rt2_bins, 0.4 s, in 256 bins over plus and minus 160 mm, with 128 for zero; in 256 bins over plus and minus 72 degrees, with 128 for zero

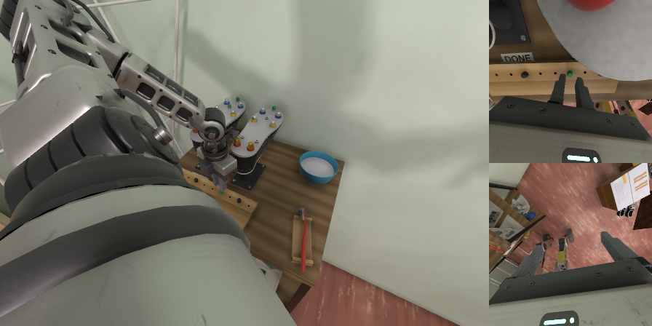R 379 -270 263, 0 0 -100, 0 -100 0, 110. L 228 437 64, 0 0 -100, 24 -97 0, 20. Base. Head 58 44. Camera 84 70 527, 38 61 -70, 85 -53 0

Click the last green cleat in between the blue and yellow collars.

0 128 128 128 128 128 128 0 128 128 124 128 128 128 210 128 128 128 128 128
